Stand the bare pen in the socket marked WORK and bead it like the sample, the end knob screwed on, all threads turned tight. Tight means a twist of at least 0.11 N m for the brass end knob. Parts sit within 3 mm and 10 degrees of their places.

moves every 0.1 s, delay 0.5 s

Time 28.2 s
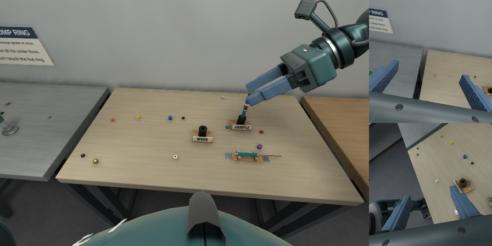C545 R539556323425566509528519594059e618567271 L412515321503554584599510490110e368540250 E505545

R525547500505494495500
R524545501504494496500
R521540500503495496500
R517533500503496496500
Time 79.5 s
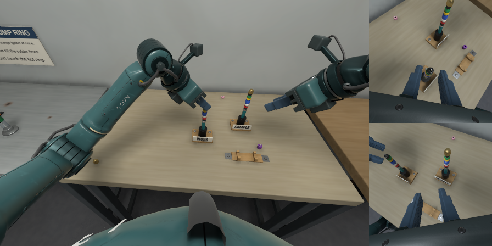C545 R560568335464579550581500558030e632532254 L516577345558577528544500410030e429581303 E505545

L456516488491485506500e461488487
L457516488491485506500e462485487
L457516488491485506500e467488484
L457517487490485507500e468485484
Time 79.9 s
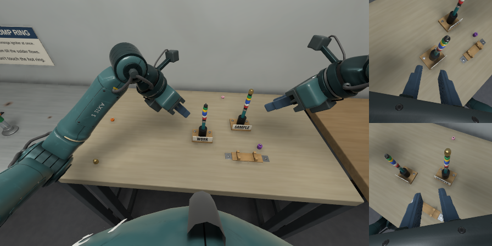C545 R560568335464579550581500558030e632532254 L498582340547583529559495419030e418583297 E505545

L456516487491485507500e469485482
L456516488491486506500
L457516487491486506500
L457516487491485506500
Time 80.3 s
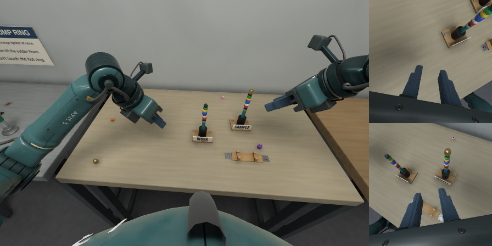C545 R560568335464579550581500558030e632532254 L480589335533591527576491436030e402578291 E505545

L458516487491485506500
L457515487491485506500
L458515487491486506500
L463513488492487506500
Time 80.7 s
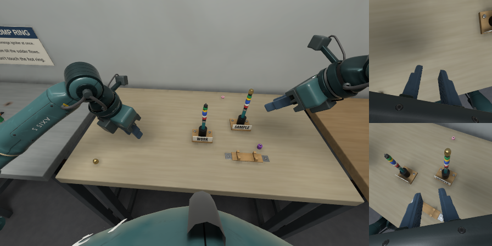C545 R560568335464579550581500558030e632532254 L461596330519596519589491455030e390573282 E505545

L469511490494489505500
L478508493496493504500
L487504496497496502500
L495502498498498501500
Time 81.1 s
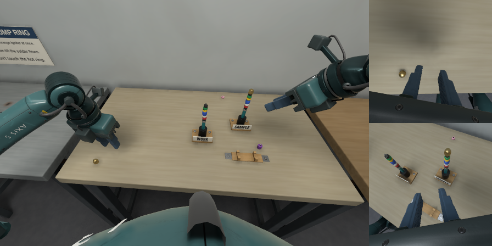C545 R560568335464579550581500558030e632532254 L443603325508599509597495476030e381568273 E505545

hold
L500500500
hold
hold
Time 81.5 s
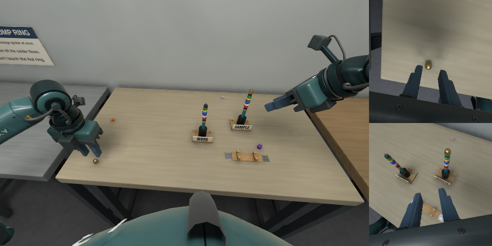C545 R560568335464579550581500558030e632532254 L431607321501600501599500490030e378565268 E505545

L501504500
L502508500
L502513500
L502516500
L502515500
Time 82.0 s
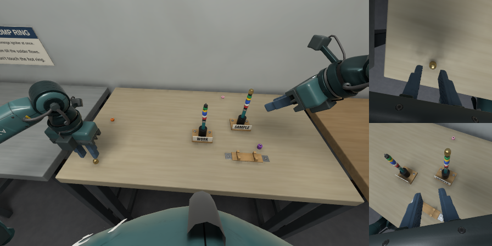C545 R560568335464579550581500558030e632532254 L430608321500600500600500491030e377565268 E505545

L501511500
L501508500
L500506500
L500504500
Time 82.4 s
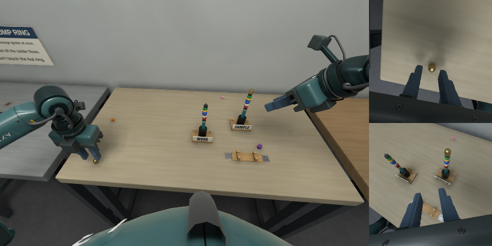C545 R560568335464579550581500558030e632532254 L431613321500600500600500491030e378566268 E505545

hold
hold
L500499500500500500470
hold
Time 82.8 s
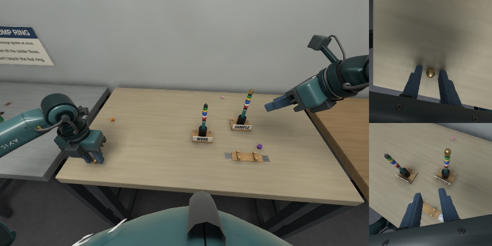C545 R560568335464579550581500558030e632532254 L432616321500600500600500491030e378568267 E505545

hold
hold
hold
hold
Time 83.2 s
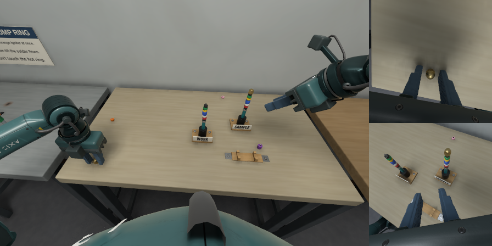C545 R560568335464579550581500558030e632532254 L432617321500600500600500491027e378568267 E505545

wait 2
L500495500
L501488501500499500500
L508479503500496500500
L518474505500493500500e510502519
L530475509500488500500e515500530
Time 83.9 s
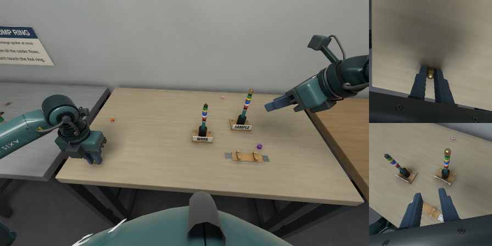C545 R560568335464579550581500558030e632532254 L432617321500600500600500491015e378568267 E505545

L540479512500483500500e521497539
L545480513500481500500e524493542
L545480514500481499500e526487541
L544481514500480499500e527482539
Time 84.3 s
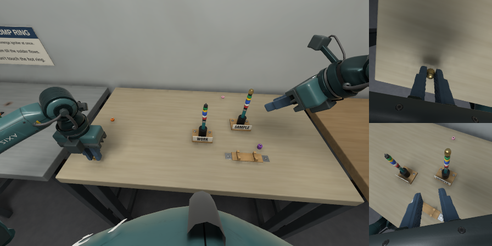C545 R560568335464579550581500558030e632532254 L435609322500600500600500497015e380568272 E505545

L545480514501480499500e529479537
L545480514501480500500e530474535
L545480514500481500500e533470533
L545480514500481499500e533466529
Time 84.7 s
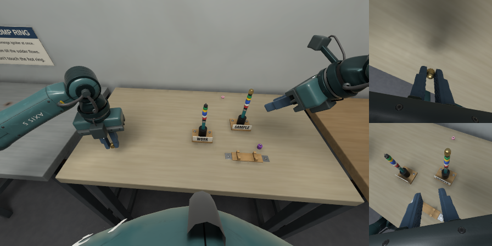C545 R560568335464579550581500558030e632532254 L453600327500600500598500522015e390565289 E505545

L545479514501480499500e534463525
L544479514501480499500e536467521
L544479514500481499500
L545480513500481500500
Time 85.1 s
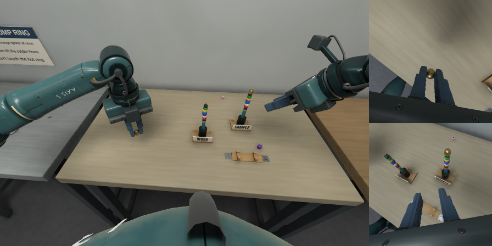C545 R560568335464579550581500558030e632532254 L472592333499600500587501549015e404554304 E505545

Re500501500 L545480513500481500500e545482512
L544480514501481499500e544476508
L543480514501481499500
L539482512500483500500
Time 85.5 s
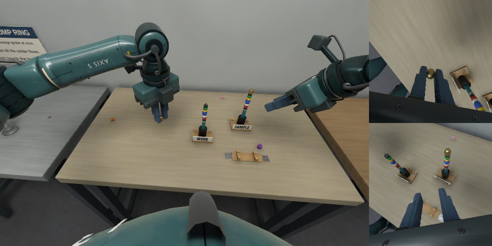C545 R560568335464579550581500558030e632532254 L491583338500600500570500572015e420541314 E505545

L533485510500486500500
L523490507501490500500
L514494504501494499500
L506497502
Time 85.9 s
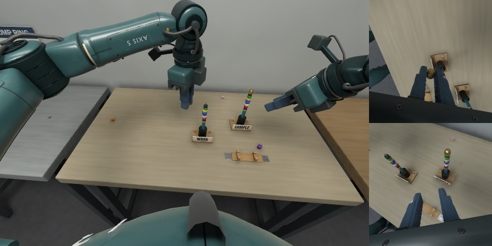C545 R560568335464579550581500558030e632533254 L510574344500600500546500589015e440532317 E505545

hold
L500500500500500500500
hold
L500501500
